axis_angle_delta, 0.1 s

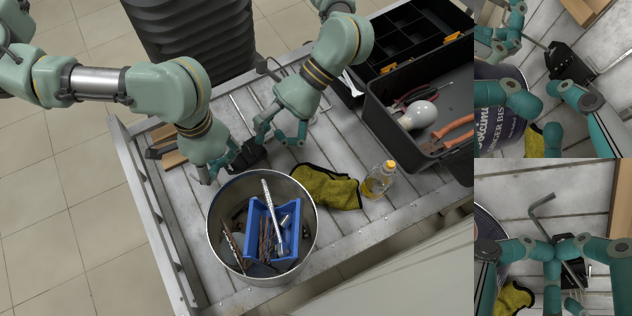R 570 -128 53, 8 4 -100, -79 61 -4, 0, tips 0 -8 133, 9 5 133, -6 3 133. L 560 -23 57, 9 -77 -63, -93 16 -33, 10, tips 0 0 147, 16 -10 108, -16 -9 108. Base. Camera 858 -147 643, -43 9 -90, 44 89 -12

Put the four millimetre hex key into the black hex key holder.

right position: 1.6 -3.0 -0.8; rotation: 0.02 -0.06 -1.00 10.5; gripper: 0.0; thumb: 0.0 0.8 -0.6; index: -1.1 -0.6 -0.8; middle: 1.1 -0.6 -0.9
left position: -0.1 -0.5 -2.4; gripper: 1.0; thumb: 0.0 0.0 0.0; index: 0.0 -0.1 0.0; middle: 0.0 0.0 0.0
base: 0.0 0.0 0.0
